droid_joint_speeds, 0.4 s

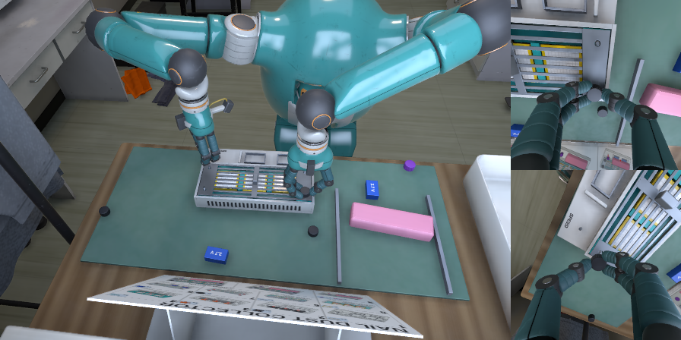R joints 116 99 -66 129 -70 93 -157, 399 -284 897, 0 0 -100, 81 59 0, 13, tips 0 -14 145, 12 17 146, -12 16 146. L joints 156 35 -113 95 -52 65 165, 465 -41 869, 0 0 -100, -3 100 0, 11, tips 0 15 145, 12 -13 146, -12 -13 146. Torso joints 322. Base. Camera 966 -76 1519, -64 -10 -76, -11 99 -3

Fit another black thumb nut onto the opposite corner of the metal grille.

[-0.06, -0.04, -0.01, 0.00, -0.06, -0.05, -0.20, 1.00, 0.000, 0.000, 0.000, 0.000, 0.000, 0.000, 0.000, 0.000, 0.000, 0.00, 0.00, 0.00, 0.00, 0.00, 0.00, 0.00, 1.00, 0.000, 0.000, 0.000, 0.000, 0.000, 0.000, 0.000, 0.000, 0.000, 0.000, 0.000, 0.000, 0.000]
